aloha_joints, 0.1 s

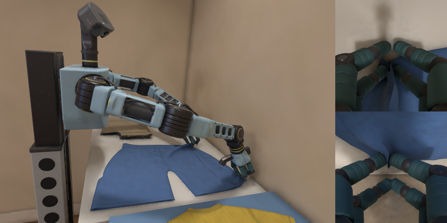R joints 78 31 -97 53 -103 51 119, 689 -265 20, 43 0 -90, 1 100 0, 0, tips 18 -11 127, 19 5 126, -19 5 126, -19 -5 126. L joints 82 17 -103 76 -120 68 -6, 593 72 23, 41 10 -91, 25 -97 0, 2, tips 19 10 129, 19 -8 129, -19 -11 129, -19 9 129. Torso joints 652. Base. Camera 107 -907 492, 30 92 -26, 95 -29 7
[1.423, 0.297, -1.801, 1.333, -2.102, 1.192, -0.103, 0.02, 0.019, 0.010, 0.129, 0.019, -0.008, 0.129, -0.019, -0.011, 0.129, -0.019, 0.009, 0.129, 1.367, 0.533, -1.693, 0.921, -1.795, 0.886, 2.086, 0.00, 0.018, -0.011, 0.127, 0.019, 0.005, 0.126, -0.019, 0.005, 0.126, -0.019, -0.005, 0.126, 0.652, 0.000, 0.000, 0.000]

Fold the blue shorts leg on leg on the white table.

[1.418, 0.282, -1.800, 1.314, -2.102, 1.189, -0.105, 0.00, 0.019, 0.009, 0.131, 0.019, -0.007, 0.131, -0.019, -0.013, 0.131, -0.019, 0.011, 0.131, 1.361, 0.524, -1.694, 0.916, -1.797, 0.881, 2.092, 0.00, 0.019, 0.013, 0.114, 0.019, -0.027, 0.100, -0.019, -0.026, 0.102, -0.019, 0.026, 0.102, 0.652, 0.000, 0.000, 0.000]
